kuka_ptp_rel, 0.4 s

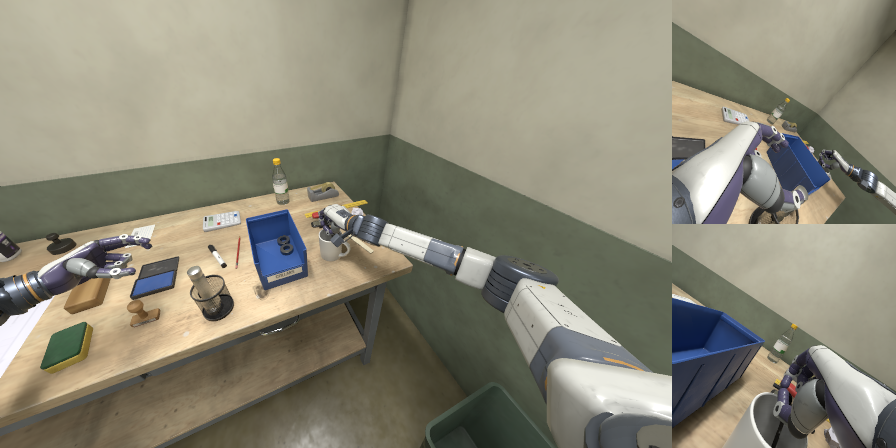R joints 60 39 -71 83 -156 19 -128, 740 -129 106, 51 32 -80, 75 29 59, 0, tips 18 37 106, 19 52 108, 6 45 63, -10 43 56, -22 42 50. L joints 29 63 -23 84 142 -50 2, 583 320 224, -1 -98 -21, -100 3 -7, 65, tips 15 -7 124, 23 -87 126, 6 -87 125, -10 -40 66, -22 -39 60. Torso joints 734. Camera 134 -21 580, 77 -20 -60, -25 -97 0

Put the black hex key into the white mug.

R: PTP_REL {A1 10.49, A2 0.74, A3 -12.82, A4 -1.40, A5 18.99, A6 2.55, A7 -6.59}
